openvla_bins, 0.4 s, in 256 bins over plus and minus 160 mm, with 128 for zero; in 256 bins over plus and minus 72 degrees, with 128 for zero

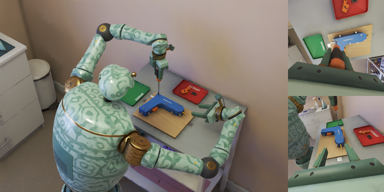R 265 70 1910, -73 -9 68, 60 -56 57, 56. L 75 -109 1986, 0 71 70, 46 62 -63, 31. Base. Camera 1514, 0 -71 -70

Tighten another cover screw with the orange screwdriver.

128 128 128 128 128 128 129 129 124 122 128 90 91 0 128 128 128
